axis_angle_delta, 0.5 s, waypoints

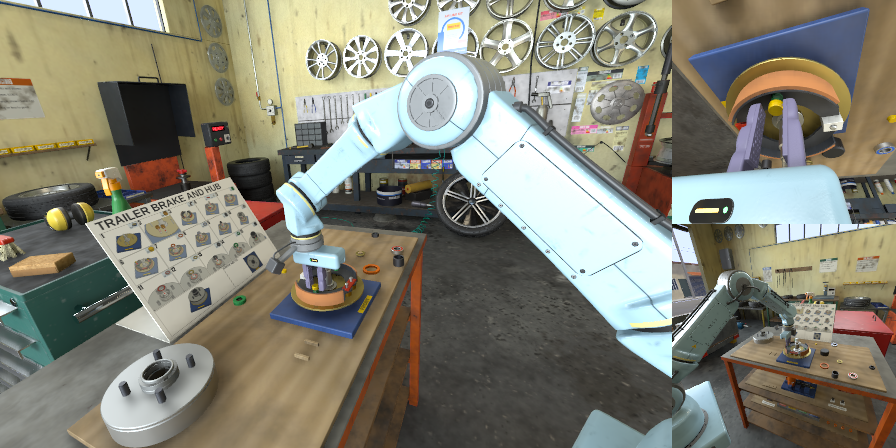R 644 92 99, 0 0 -100, 89 46 0, 20. Base. Camera 137 382 451, 76 -55 -36, -61 -79 -8

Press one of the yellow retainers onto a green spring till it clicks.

position: -1.0 -0.5 0.7
base: 0.0 0.0 0.0
